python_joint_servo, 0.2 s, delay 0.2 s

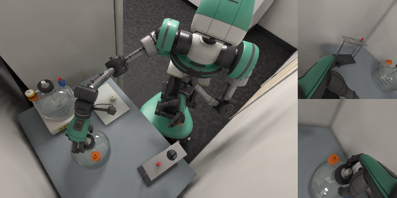R joints 68 41 -21 75 44 -86 6, 658 -383 195, 1 0 -100, 100 -1 1, 67, tips 15 6 124, 23 88 125, 6 88 125, -10 41 64, -22 40 58. L joints 31 11 -65 134 -28 -93 124, 410 -92 151, 53 -70 -48, -76 -64 9, 96, tips 15 12 123, 21 -106 124, 4 -106 125, -13 -107 122, -28 -104 102. Torso joints 208. Base. Camera 810 -165 893, -53 -3 -85, -27 95 13
right.servo_j([1.186, 0.720, -0.370, 1.309, 0.775, -1.496, 0.100])
right.gripper.move(0.067)
right.move_thumb(0.015, 0.006, 0.124)
right.move_index(0.023, 0.088, 0.125)
right.move_middle(0.006, 0.088, 0.125)
right.move_ring(-0.010, 0.041, 0.064)
right.move_little(-0.022, 0.040, 0.058)
left.servo_j([0.534, 0.191, -1.130, 2.331, -0.494, -1.629, 2.163])
left.gripper.move(0.096)
left.move_thumb(0.015, 0.012, 0.123)
left.move_index(0.021, -0.106, 0.124)
left.move_middle(0.004, -0.106, 0.125)
left.move_ring(-0.013, -0.107, 0.122)
left.move_little(-0.028, -0.104, 0.102)
torso.move(0.208)
base.move(0.000, 0.000, 0.000)

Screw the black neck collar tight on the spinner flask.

right.servo_j([1.198, 0.707, -0.379, 1.295, 0.766, -1.494, 0.102])
right.gripper.move(0.039)
right.move_thumb(0.015, 0.015, 0.124)
right.move_index(0.023, 0.083, 0.125)
right.move_middle(0.006, 0.083, 0.125)
right.move_ring(-0.010, 0.041, 0.066)
right.move_little(-0.021, 0.039, 0.060)
left.servo_j([0.534, 0.192, -1.130, 2.332, -0.495, -1.629, 2.164])
